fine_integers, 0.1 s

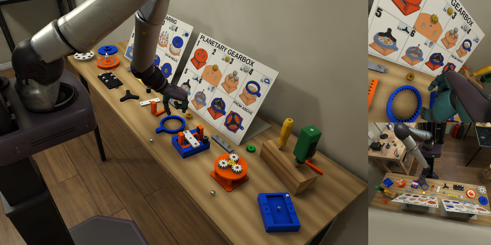R 466 6 88, -1 -5 -100, 93 -36 0, 27, tips 15 18 124, 15 75 125, 7 44 74, -10 40 66, -22 39 60. Base. Camera -17 -722 762, 44 62 -64, 82 -58 0
46613,602,8830,25625,17598,-606,2660,1541,1776,12442,1533,7498,12517,664,4373,7419,-986,4029,6572,-2154,3888,5970,0,0,0

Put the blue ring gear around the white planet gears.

46468,3121,5461,26581,16760,-105,2693,1553,1769,12443,1536,7504,12516,666,4378,7350,-998,4041,6516,-2131,3891,5978,3,18,0
